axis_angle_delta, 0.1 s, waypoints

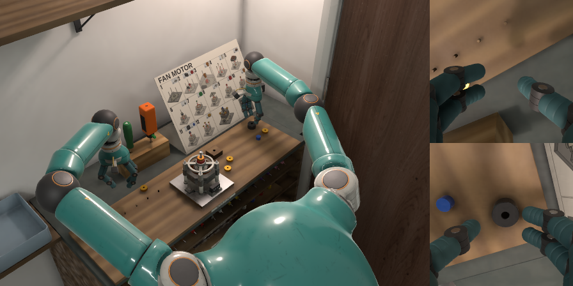R 661 -415 67, -3 0 -100, 99 -13 -3, 40, tips 0 -29 146, 12 28 147, -12 28 147. L 583 161 100, -2 -3 -100, 40 92 -3, 31, tips 0 25 145, 12 -24 147, -12 -24 147. Base. Camera -371 440 1046, 64 -42 -64, -56 -83 -1

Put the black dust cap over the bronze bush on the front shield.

right position: 0.0 0.0 -2.5; rotation: -0.37 -0.52 -0.77 0.1; gripper: 4.0; thumb: 0.0 0.0 0.0; index: 0.0 0.0 0.0; middle: 0.0 0.1 0.0
left position: -0.1 0.0 0.0; rotation: 0.80 0.25 -0.55 0.5; gripper: 3.1; thumb: 0.0 0.0 0.0; index: 0.0 0.0 0.0; middle: 0.0 0.0 0.0
base: 0.0 0.0 0.0
